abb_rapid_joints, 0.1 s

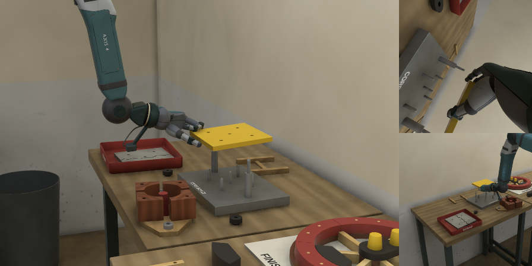R joints 20 68 103 -65 -76, 649 -248 994, 48 -80 -36, 86 51 3, 56, tips 18 -2 124, 17 94 126, 7 44 72. Torso joints 848. Base. Camera -231 -1350 1361, 60 76 -24, 79 -62 0
MoveAbsJ [20.3,67.8,103.2,-65.5,-75.6], vmax, fine, tool0;
g_MoveTo 55.9;
Set_thumb [18.2,-1.8,124.4];
Set_index [16.9,94.0,125.6];
Set_middle [6.6,44.0,71.7];
Set_torso [847.8];
Set_base [0.0,0.0,0.0];

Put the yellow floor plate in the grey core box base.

MoveAbsJ [20.6,71.0,100.5,-65.0,-75.8], vmax, fine, tool0;
g_MoveTo 54.3;
Set_thumb [15.2,-0.1,124.7];
Set_index [15.5,93.3,125.5];
Set_middle [6.5,43.9,72.1];
